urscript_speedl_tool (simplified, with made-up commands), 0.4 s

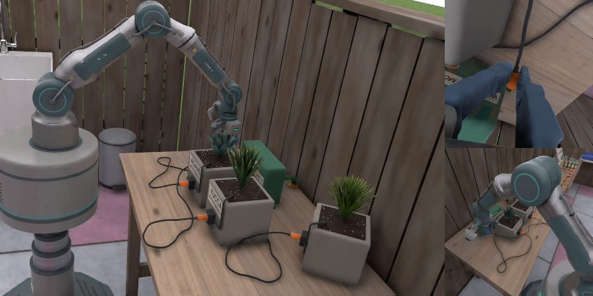R 103 736 1540, 5 100 -2, -49 4 87, 13. Base. Camera 1646, 5 42 91, 99 -12 0

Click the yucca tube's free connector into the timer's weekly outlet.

speedl(in_tool([-0.009, -0.067, 0.049, -0.08, 0.09, 0.27]), a=5)
rq_move(255)
set_base([0.000, 0.000, 0.000])
